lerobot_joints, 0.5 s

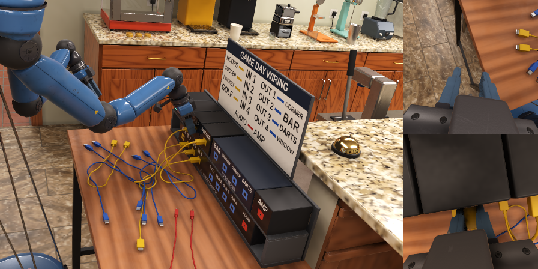R joints -30 39 69 -13 -87 28, 669 65 939, 42 -1 -91, 0 -100 1, 20. L joints 57 2 118 40 -112 -65, 382 439 922, 52 -29 -81, -46 -89 2, 34. Torso joints 668. Base. Camera 75 -1300 1662, 38 81 -44, 92 -36 14
{"right_j1.pos": -29.8, "right_j2.pos": 39.4, "right_j3.pos": 69.3, "right_j4.pos": -12.6, "right_j5.pos": -87.1, "right_j6.pos": 28.0, "right_grip.pos": 21, "left_j1.pos": 56.9, "left_j2.pos": 2.4, "left_j3.pos": 118.4, "left_j4.pos": 39.6, "left_j5.pos": -112.2, "left_j6.pos": -65.3, "left_grip.pos": 36, "t1.pos": 667.8, "forward.pos": 0.0, "left.pos": 0.0, "turn_left.pos": 0.0}

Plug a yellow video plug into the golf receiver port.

{"right_j1.pos": -29.7, "right_j2.pos": 39.8, "right_j3.pos": 68.1, "right_j4.pos": -12.6, "right_j5.pos": -86.4, "right_j6.pos": 28.2, "right_grip.pos": 37, "left_j1.pos": 56.8, "left_j2.pos": 2.5, "left_j3.pos": 118.2, "left_j4.pos": 39.5, "left_j5.pos": -112.1, "left_j6.pos": -65.3, "left_grip.pos": 36, "t1.pos": 667.6, "forward.pos": 0.0, "left.pos": 0.0, "turn_left.pos": 0.0}
